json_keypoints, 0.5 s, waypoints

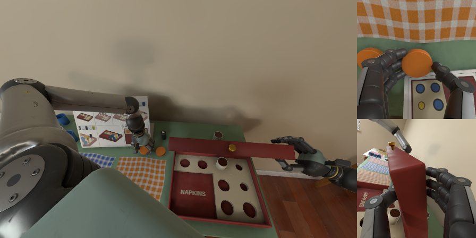R 513 -133 284, -13 98 17, 89 4 46, 32, tips 0 -26 145, 23 24 147, 0 24 146, -23 25 147. L 352 415 32, -1 0 -100, -40 91 1, 53, tips 0 37 145, 23 -25 147, 0 -34 146, -23 -26 147. Base. Head 32 46. Camera 123 43 682, 59 36 -72, 52 -85 0
{"right": {"points": [528.9, -250.5, 263.8, 489.7, -134.4, 271.8, 536.0, -132.2, 295.8], "thumb": [0.0, -26.1, 145.0], "index": [23.0, 24.3, 146.6], "middle": [0.0, 23.9, 146.1], "ring": [-23.0, 24.6, 147.0]}, "left": {"points": [352.7, 414.3, 152.4, 337.0, 448.1, 32.6, 366.5, 381.3, 32.2], "thumb": [0.0, 36.6, 144.7], "index": [23.0, -24.8, 146.6], "middle": [0.0, -34.0, 146.2], "ring": [-23.0, -26.1, 146.6]}, "base": [0.0, 0.0, 0.000], "head": [0.551, 0.799]}

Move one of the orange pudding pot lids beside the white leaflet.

{"right": {"points": [529.3, -250.8, 263.7, 490.3, -134.7, 271.9, 535.9, -132.5, 295.6], "thumb": [0.0, -25.5, 145.3], "index": [23.0, 24.5, 146.5], "middle": [0.0, 23.5, 146.4], "ring": [-23.0, 23.7, 146.5]}, "left": {"points": [351.6, 414.1, 139.5, 338.7, 441.3, 19.7, 362.4, 387.8, 19.3], "thumb": [0.0, 26.4, 143.0], "index": [23.0, -18.9, 144.9], "middle": [0.0, -29.3, 145.5], "ring": [-23.0, -19.8, 145.4]}, "base": [0.2, 0.0, 0.000], "head": [0.548, 0.798]}
